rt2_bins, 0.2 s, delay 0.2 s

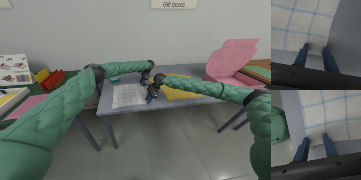R 665 -151 17, -3 35 -94, 100 9 0, 34. L 917 -132 16, -3 34 -94, 100 9 0, 34. Base. Camera 151 -12 548, 78 -6 -63, -8 -100 0

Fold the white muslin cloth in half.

0 128 128 128 128 128 128 177 128 128 128 128 128 128 175 128 128 128
